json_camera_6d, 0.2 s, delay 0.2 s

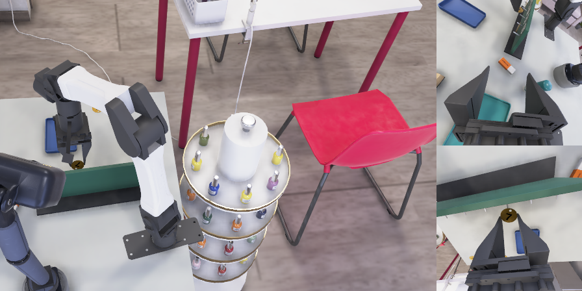R -359 40 1361, -9 67 74, -96 14 -25, 31. L -574 92 1278, 72 20 67, 42 65 -64, 75. Camera 2046, 13 -59 -80
{"right": {"position": [-0.359, 0.040, 1.361], "rotation": [0.266, 0.732, -0.627, -0.959, 0.137, -0.247], "gripper": 0.031}, "left": {"position": [-0.574, 0.092, 1.278], "rotation": [0.560, -0.737, -0.378, 0.418, 0.645, -0.640], "gripper": 0.075}}

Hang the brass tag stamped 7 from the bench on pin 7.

{"right": {"position": [-0.360, 0.041, 1.360], "rotation": [0.256, 0.734, -0.629, -0.962, 0.130, -0.240], "gripper": 0.028}, "left": {"position": [-0.573, 0.092, 1.278], "rotation": [0.560, -0.737, -0.378, 0.417, 0.645, -0.640], "gripper": 0.075}}
